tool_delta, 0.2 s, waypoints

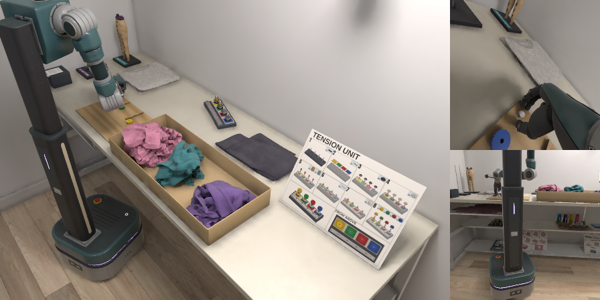R -586 1002 1831, 0 100 -1, 47 1 88, 28, tips 15 25 125, 23 68 125, 6 68 125, -10 40 66, -22 39 60. Base. Camera 1827, 0 60 80, 100 0 0

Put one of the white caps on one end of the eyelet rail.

R500500504500500500501t500500500i500499500m500500500r500500500l500501500 B500500500
